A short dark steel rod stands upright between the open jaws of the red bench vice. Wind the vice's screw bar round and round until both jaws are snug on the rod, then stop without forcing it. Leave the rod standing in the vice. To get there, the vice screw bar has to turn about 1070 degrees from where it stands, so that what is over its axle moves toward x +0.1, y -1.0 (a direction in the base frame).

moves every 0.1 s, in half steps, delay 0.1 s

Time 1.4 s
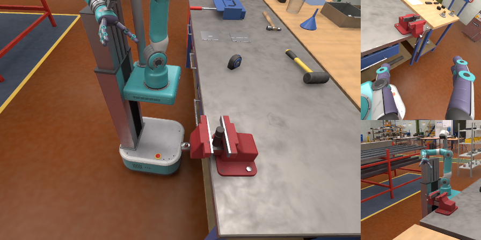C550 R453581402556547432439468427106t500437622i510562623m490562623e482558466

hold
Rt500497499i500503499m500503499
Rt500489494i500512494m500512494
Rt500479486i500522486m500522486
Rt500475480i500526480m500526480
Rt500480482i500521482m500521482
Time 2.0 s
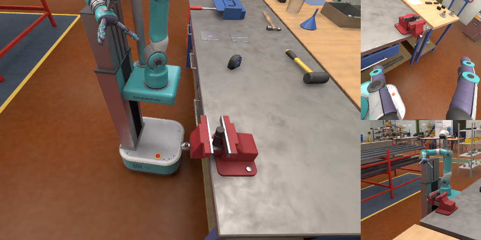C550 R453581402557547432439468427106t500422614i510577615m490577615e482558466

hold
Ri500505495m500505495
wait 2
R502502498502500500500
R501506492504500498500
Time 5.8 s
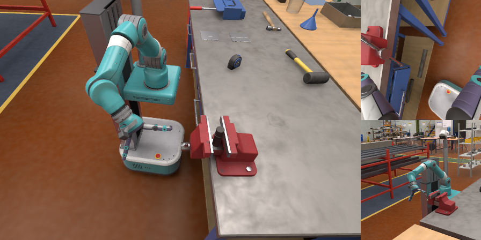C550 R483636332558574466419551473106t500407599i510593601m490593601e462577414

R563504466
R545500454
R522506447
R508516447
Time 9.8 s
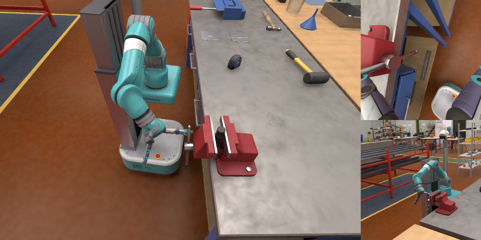C550 R498638329558574466418550472106t500407600i510593601m490593601e470576413

R501520423
R502546431t500494492
R500568452
R501582474
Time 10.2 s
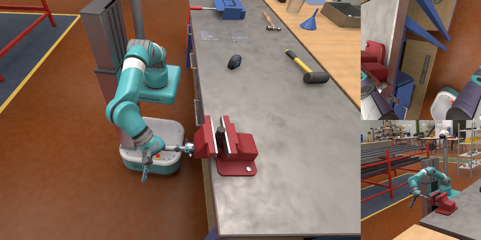C550 R499643315559574467419551471106t500406598i510593601m490593601e469591400

R500586502t500495493
R499582528
R500566552t500496494
R500546570
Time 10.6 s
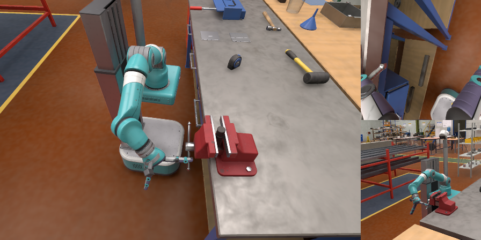C550 R499658317559573467419553474106t500406598i510593601m490593601e469596398

R499518579
R501492580t500496495
R500462572
R501440556
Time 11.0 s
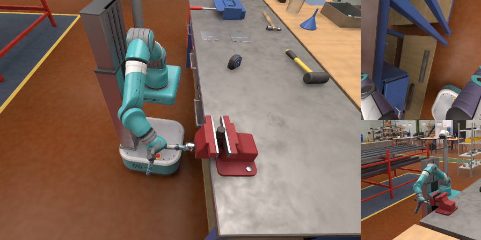C550 R499660332558574466418552475106t500407600i510593601m490593601e469584406

R502426530
R503420506t500493490
R501426478t500492490
R501438456t500493490
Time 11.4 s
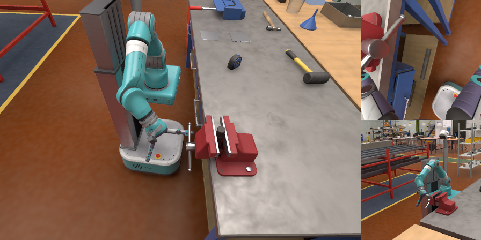C550 R499644336557574466418550473106t500407599i510593601m490593601e470575415

R499462444
R501480443
R501496454
R500504464
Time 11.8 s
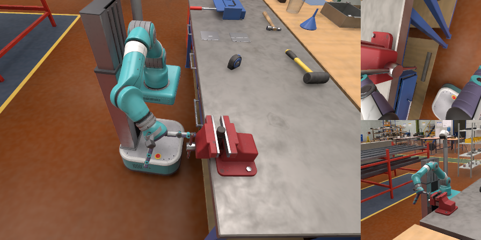C550 R500637325558574466419551472106t500406598i510593601m490593601e470580410

R499508472
R499510478
hold
hold
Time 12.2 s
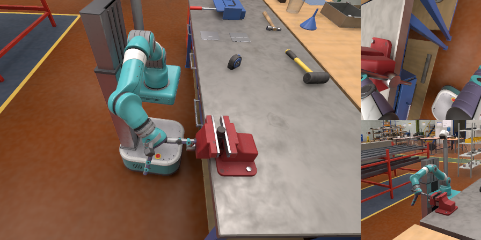C550 R500637320559574466419551471106t500406598i510593601m490593601e470586404

hold
R495502505
R488498516
R467492524
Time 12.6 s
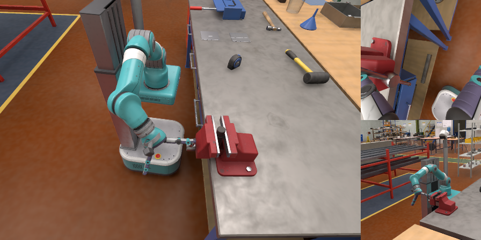C550 R498637322558574466419551472106t500406598i510593601m490593601e469584406

R445488527t500499499
R426488521t500500501
R417486514
R420488507t500499499
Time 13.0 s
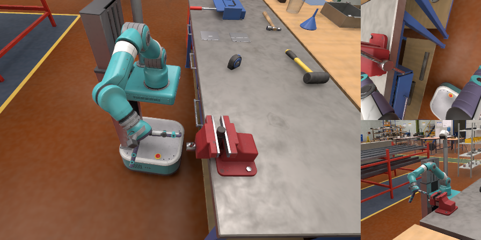C550 R486635326558574466419552473106t500408601i510593601m490593601e465581409

R430490504
R448492502
R466494502
R484498502
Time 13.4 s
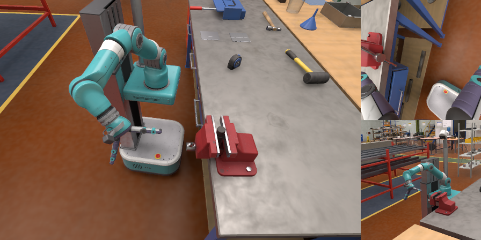C550 R472632327558574466419552473106t500407600i510593601m490593601e458583409

hold
hold
hold
hold
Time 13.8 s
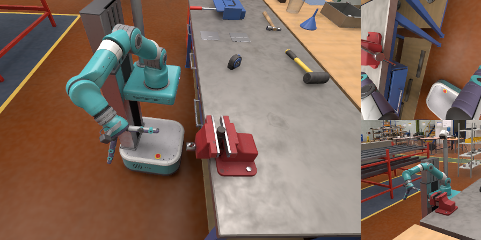C550 R471632327558574466419552473106t500407600i510593601m490593601e457583409

hold
hold
hold
hold
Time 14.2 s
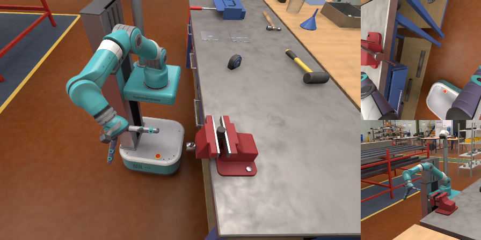C550 R471632327558574466419552473106t500407600i510593601m490593601e457583409

done
